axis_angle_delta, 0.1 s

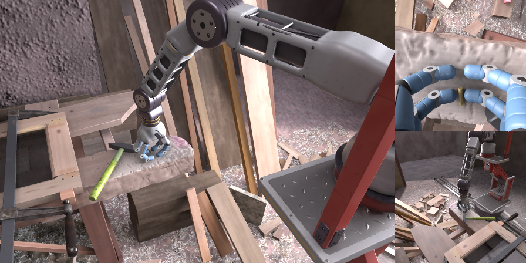R 784 303 -3, -1 0 -100, -20 98 0, 9, tips 18 -13 130, 18 13 130, -18 13 130, -18 -13 130. Base. Camera -66 549 819, 70 -34 -63, -41 -91 5

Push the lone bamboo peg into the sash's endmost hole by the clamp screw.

position: 0.0 0.0 -0.1; rotation: -0.49 0.87 -0.06 0.1; gripper: 0.2; thumb: 0.0 0.3 0.0; index: 0.0 -0.5 0.0; middle: 0.0 -0.5 0.0; ring: 0.0 0.5 0.0
base: 0.0 0.0 0.0
